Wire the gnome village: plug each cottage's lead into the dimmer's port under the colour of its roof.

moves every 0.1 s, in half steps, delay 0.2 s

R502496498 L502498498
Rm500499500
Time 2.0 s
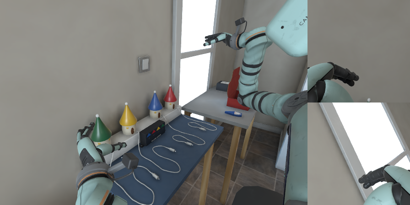C523 R559506436410521538534478592080t513490603i518589604m503590605e612569422 L468558336523522595586540469081t513510603i518411604m503411605e486605230

Ri498500500m500484499
Ri496500500m500463488
Ri496500500m501452468
Ri497500500m502462462
Rm502482471
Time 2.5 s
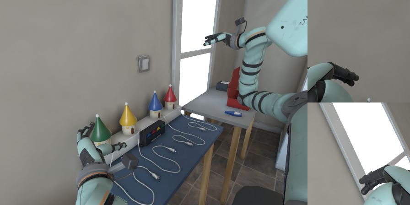C523 R559506436410521538534478592069t513490603i515589604m504555595e612569423 L468558336523522595586540469081t513510603i518411604m503411605e486605230

Rm501495487
Rm500498494
Rm500500496
R502500498t500506501i499495501
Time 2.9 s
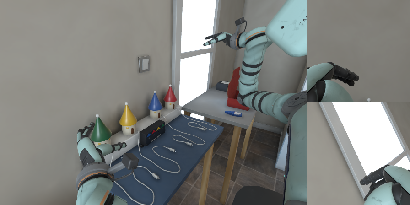C523 R559506436410521538534478592060t513490603i513589604m505537566e612569422 L468558336523522595586540469081t513510603i518411604m503411605e486605230

R501502496t500509500i499490498
R501500496t500511495i500488494
Rt500513488i500487487
R502498498t500512487i500489488
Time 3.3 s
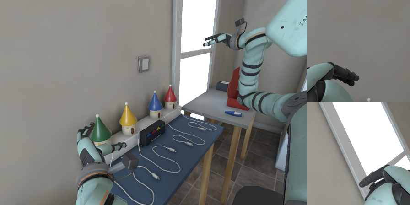C523 R559507436410521538534478592050t513496604i512581604m505537563e612569422 L468558336523522595586540469081t513510603i518411604m503411605e486605230

Rt500511490i500490492
Rt501511495i501490497
Rt501510498i501489500
Rt501505499i501495500
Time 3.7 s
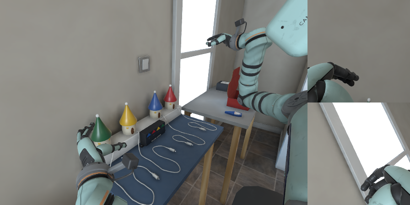C523 R559507436410521538534478592026t513512591i513565591m505537563e612569422 L468558336523522595586540469081t513510603i518411604m503411605e486605230

R503494495t500502500i500496500
Ri500498500
hold
Rt500503500
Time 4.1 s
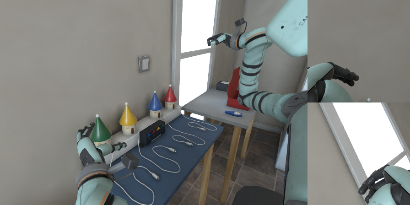C523 R559506435410521538534478591017t514518590i514558591m505537563e612569422 L468558336523522595586540469081t513510603i518411604m503411605e486605230

Rt500501500i500498500
Rt500502500i500499500 B500499501
Rt500502499i500498499 B501490508
Rt501507498i501494497m500500497 L502496500 B503476520
Rt501502500i500501500m500499500 B505466530
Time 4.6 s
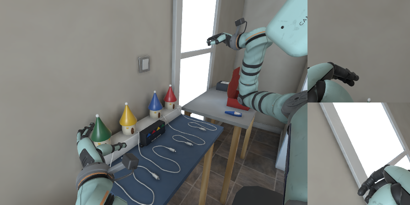C523 R558506435410521537533477592014t514520590i514556591m505537563e612569424 L468558335522522595587540471081t513510603i518411604m503411605e487605231

B505465531
Rt500498501m500500501 B503472524
B501486511
hold
